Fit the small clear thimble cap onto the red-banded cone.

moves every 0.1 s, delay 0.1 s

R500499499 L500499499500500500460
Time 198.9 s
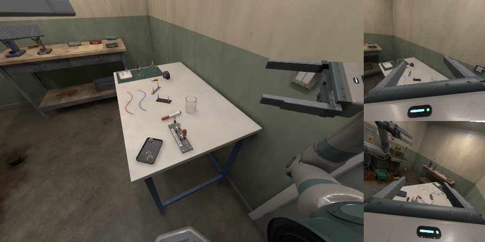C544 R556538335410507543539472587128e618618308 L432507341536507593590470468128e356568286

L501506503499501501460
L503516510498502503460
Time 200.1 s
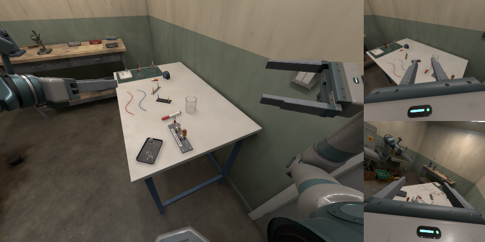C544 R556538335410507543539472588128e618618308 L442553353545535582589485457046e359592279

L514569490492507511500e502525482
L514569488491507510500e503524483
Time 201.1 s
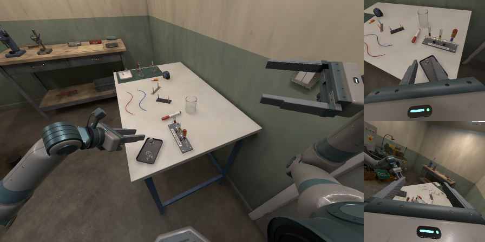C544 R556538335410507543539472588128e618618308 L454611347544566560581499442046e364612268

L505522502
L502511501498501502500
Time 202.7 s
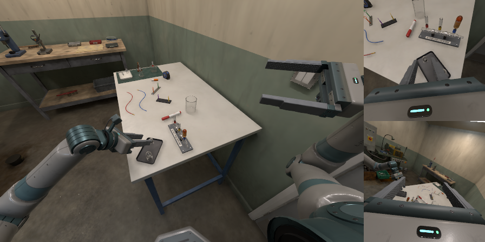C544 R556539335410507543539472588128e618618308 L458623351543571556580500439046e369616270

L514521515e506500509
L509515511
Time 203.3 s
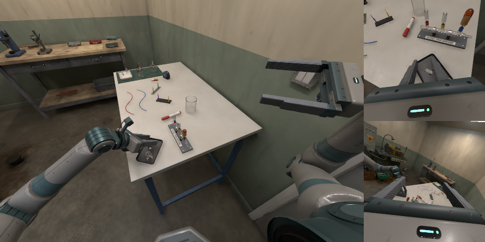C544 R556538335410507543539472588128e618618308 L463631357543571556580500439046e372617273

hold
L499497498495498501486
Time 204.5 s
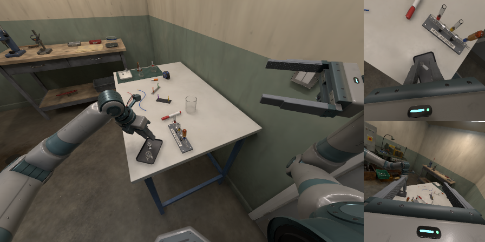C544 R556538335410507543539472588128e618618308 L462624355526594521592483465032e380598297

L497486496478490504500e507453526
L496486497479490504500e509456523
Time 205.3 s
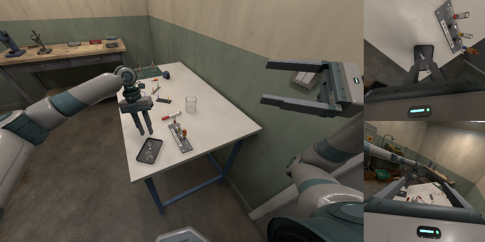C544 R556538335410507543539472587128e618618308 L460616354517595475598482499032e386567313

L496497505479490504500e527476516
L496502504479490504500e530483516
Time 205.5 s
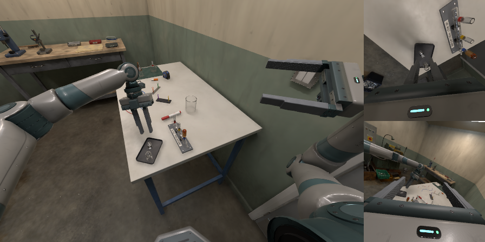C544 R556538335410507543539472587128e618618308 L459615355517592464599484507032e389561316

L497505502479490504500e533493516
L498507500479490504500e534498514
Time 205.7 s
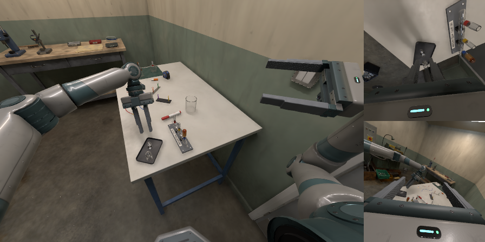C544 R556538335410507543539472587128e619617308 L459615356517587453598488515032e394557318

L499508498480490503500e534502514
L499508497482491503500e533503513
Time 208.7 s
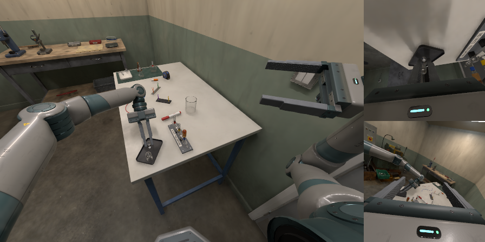C544 R556539334410507543539472588128e618618308 L460631348523571434594500533019e401565321

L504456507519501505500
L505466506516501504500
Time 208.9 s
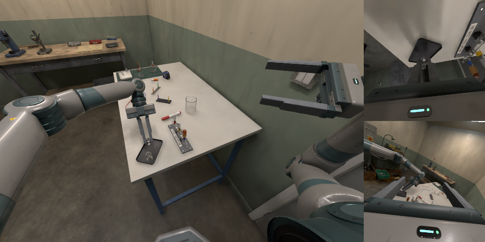C544 R556539334410507543539472588128e618618308 L461623349521577440595500532019e398557320

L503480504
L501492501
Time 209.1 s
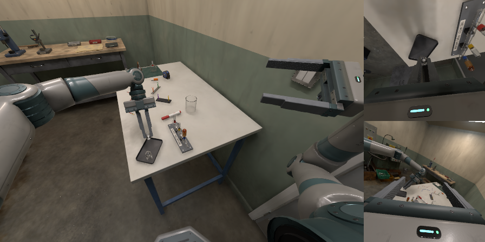C544 R556538334410507543539472587128e619617309 L462615350518584449595499532019e396548319

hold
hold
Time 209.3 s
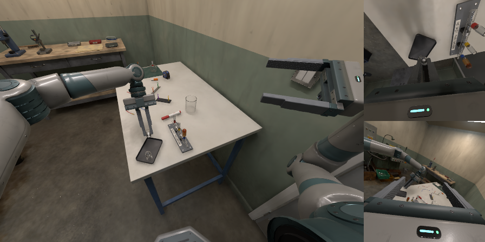C544 R556538335410507543539472587128e619617309 L462614351517586451595499532019e395547319

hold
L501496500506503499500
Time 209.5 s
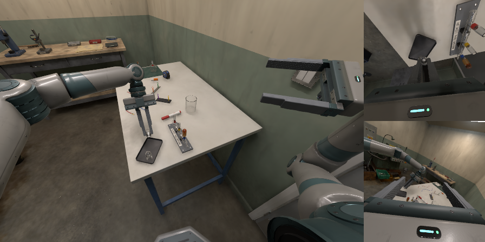C544 R556538335410507543539472588128e619617308 L462614351517586451595499532019e396547319

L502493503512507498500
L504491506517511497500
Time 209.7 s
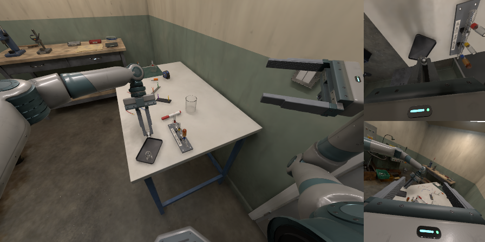C544 R556538335410507543539472588128e619617308 L462614351517586452595498531019e395546319

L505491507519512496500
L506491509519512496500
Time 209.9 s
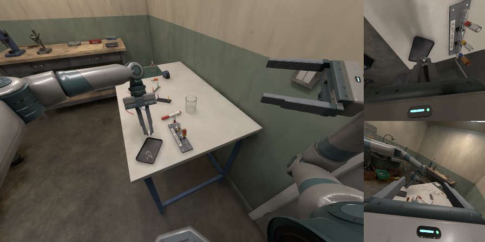C544 R556538334410507543539472588128e619617308 L463612352516590460597494525019e393544318

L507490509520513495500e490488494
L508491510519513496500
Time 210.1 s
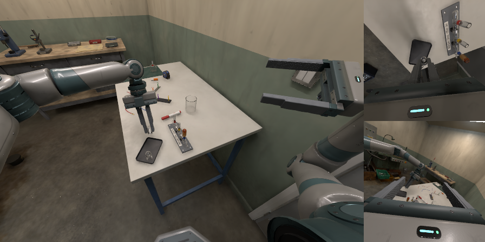C544 R556538335410507543539472588128e619617308 L464611354515594469598489517019e391542317

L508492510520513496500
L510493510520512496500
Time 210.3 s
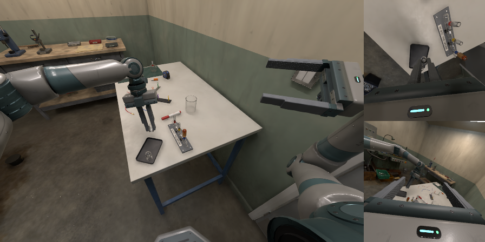C544 R556538335410507543539472588128e618617308 L465610356516596479599486507019e389540315

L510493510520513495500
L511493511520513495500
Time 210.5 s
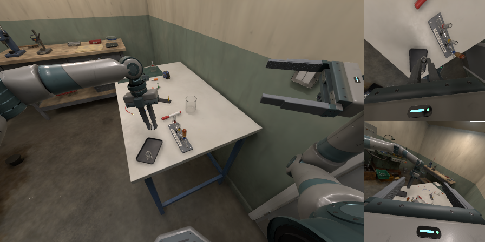C544 R556538335410507543539472588128e618617308 L467609358516598489599483498019e388539314

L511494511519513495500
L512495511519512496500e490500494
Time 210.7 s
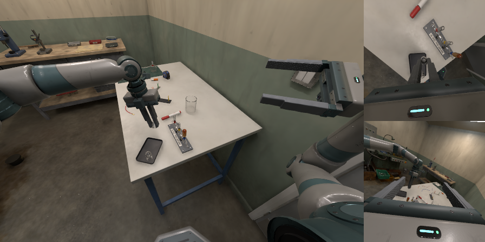C544 R556538335410507543539472588128e618617308 L469607360519598500598481488019e385539313

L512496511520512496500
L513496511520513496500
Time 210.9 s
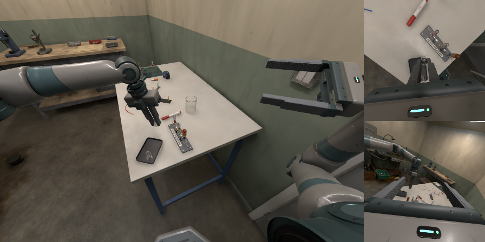C544 R556538335410507543539472588128e618617308 L471607362521597509596481479019e384539312

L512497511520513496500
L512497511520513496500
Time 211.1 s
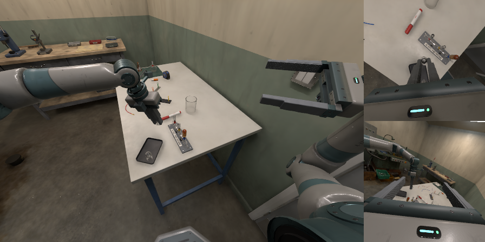C544 R556539335410507543539472588128e618618308 L474607364524595519593482469019e382540311

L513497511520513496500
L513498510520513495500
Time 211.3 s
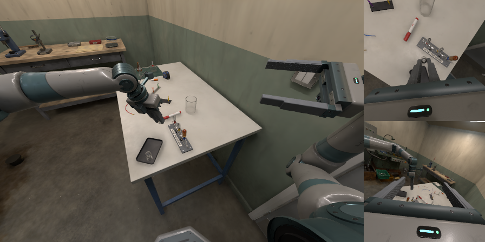C544 R556539335410507543539472588128e618618308 L476606366528592528590484460019e380541310

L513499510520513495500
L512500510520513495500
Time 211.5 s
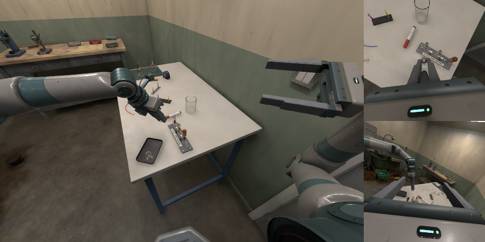C544 R556539335410507543539472588128e618618308 L478606368533587536586488451019e379544309

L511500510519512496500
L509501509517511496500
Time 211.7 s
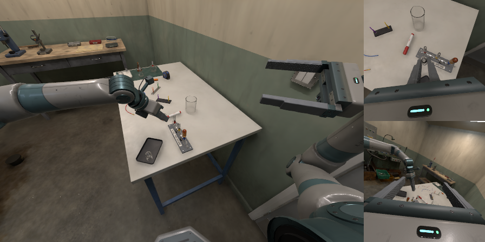C544 R556538335410507543539472588128e618618308 L481606370539582543582491443019e376547308

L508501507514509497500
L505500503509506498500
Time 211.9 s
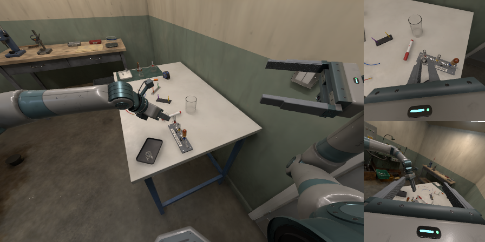C544 R556538335410507543539472588128e618618308 L482606372543576549578496437019e375551307

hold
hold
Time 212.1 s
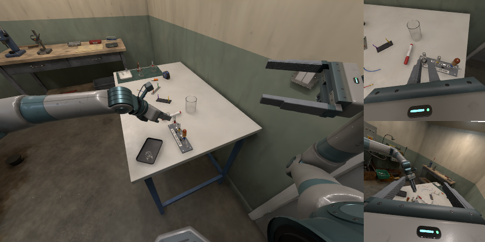C544 R556538335410507543539472588128e618618308 L484607373547572552575499433019e374553306

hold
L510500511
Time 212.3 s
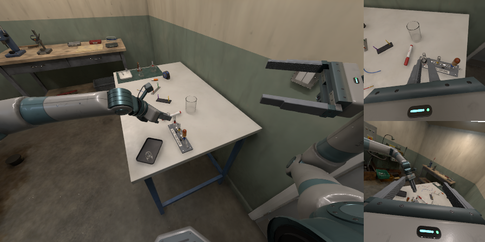C544 R556538335410507543539472588128e618618308 L484607373547571552574500433019e374554306

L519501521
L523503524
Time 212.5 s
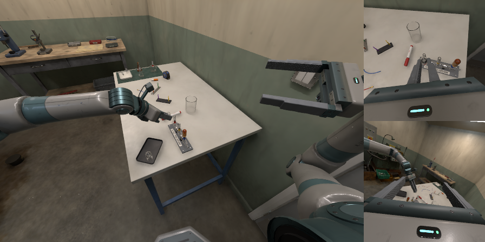C544 R556538335410507543539472588128e618618308 L485607375547571552574500433019e374554306

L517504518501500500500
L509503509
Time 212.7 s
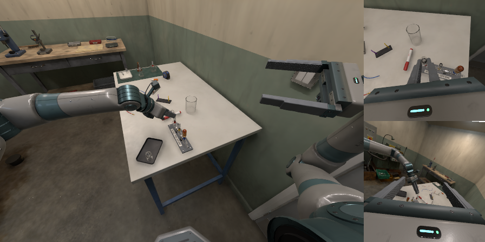C544 R556539335410507543539472588128e618618308 L490608380547571552574500433019e379554310

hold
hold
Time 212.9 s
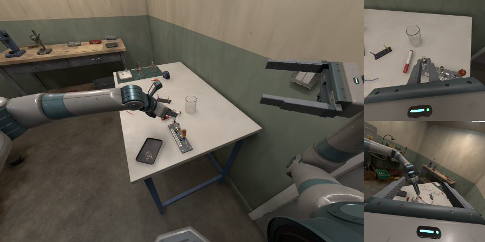C544 R556539335410507543539472588128e618618308 L491608381547571552574500433019e381554311

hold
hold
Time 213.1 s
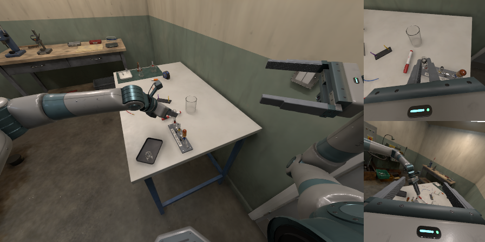C544 R556538335410507543539472588128e618618308 L491608381547571552574500433019e382555311

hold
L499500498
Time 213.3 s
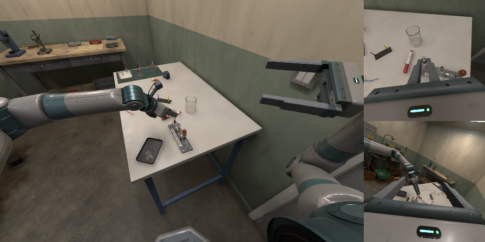C544 R556538335410507543539472588128e618618308 L491608381547571552574500433019e382555311

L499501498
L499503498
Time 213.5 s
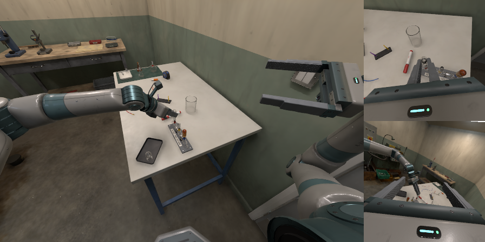C544 R556538335410507543539472588128e618618308 L491608381547571552574500433019e382555311

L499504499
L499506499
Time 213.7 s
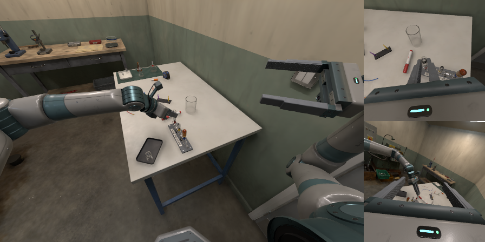C544 R556538335410507543539472588128e618618308 L491609381547571552574500433019e382555311

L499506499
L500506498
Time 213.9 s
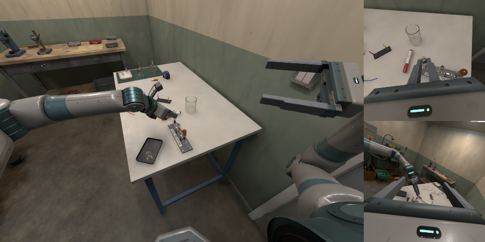C544 R556538335410507543539472588128e618618308 L491610381547571552574500433019e382556311

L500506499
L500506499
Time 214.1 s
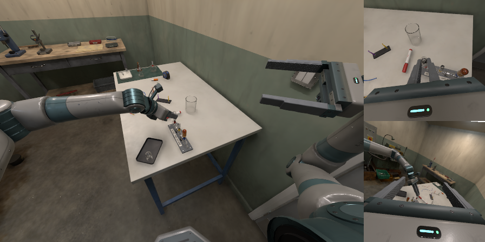C544 R556538335410507543539472588128e618618308 L491612381547571552574500433019e382557311

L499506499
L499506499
